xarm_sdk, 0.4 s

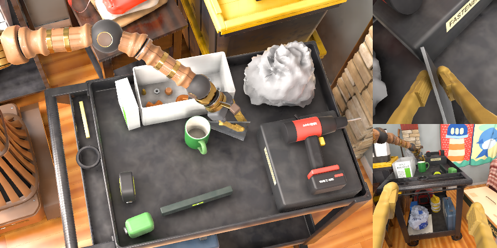R 337 -95 984, 19 98 -6, 92 -20 -32, 100. L 391 882 857, 47 55 -70, 76 -65 0, 9. Camera 959 453 2438, -36 16 -92, 32 95 4
right.set_servo_cartesian([336.9, -94.7, 983.5, -101.3, -70.7, -0.4])
right.set_gripper_position(850)
left.set_servo_cartesian([390.7, 881.8, 857.4, -179.9, -45.8, 49.4])
left.set_gripper_position(75)

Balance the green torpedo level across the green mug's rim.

right.set_servo_cartesian([336.9, -94.6, 983.6, -101.2, -70.7, -0.4])
left.set_servo_cartesian([387.6, 878.0, 866.0, -180.1, -45.5, 49.4])
left.set_gripper_position(187)
